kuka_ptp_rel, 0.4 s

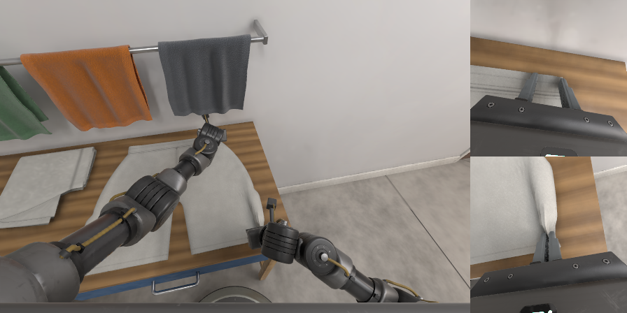R joints 6 19 -52 123 -20 -92 63, 355 -81 838, 42 9 -90, 20 -98 0, 4. L joints 43 -7 -33 40 14 -46 29, 763 97 838, 67 7 -74, 11 -99 0, 42. Torso joints 830. Base. Head 0 52. Camera 124 0 1519, 61 0 -79, 0 -100 0

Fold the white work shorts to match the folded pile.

R: PTP_REL {A1 -0.01, A2 -0.03, A3 0.04, A4 -0.01, A5 0.01, A6 -0.01, A7 -0.06}
R: GRIP(0.0)
L: PTP_REL {A1 -0.65, A2 0.74, A3 0.26, A4 1.42, A5 -0.20, A6 -0.38, A7 -0.31}
L: GRIP(28.3)
